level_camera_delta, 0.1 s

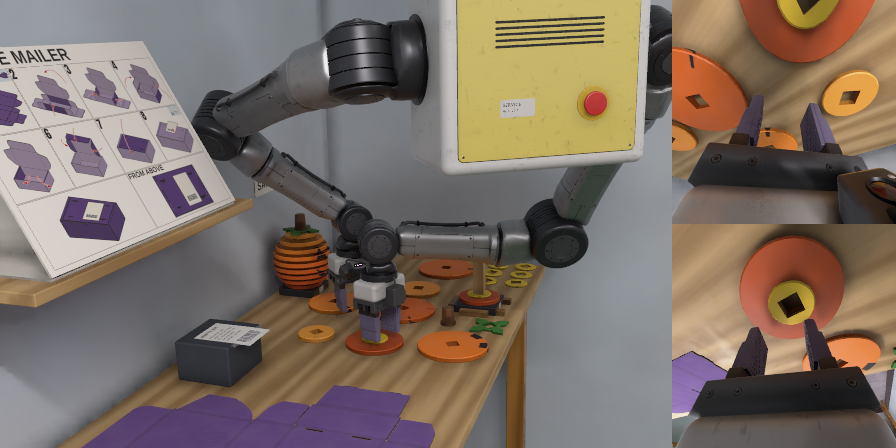R 60 549 1367, 0 100 0, 67 0 74, 48. L 14 537 1493, 0 100 0, -94 0 -33, 48. Base. Camera 592, -1 24 97, 100 5 0

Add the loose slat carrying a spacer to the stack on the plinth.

R508498474500536500500 L506506482 B500500500
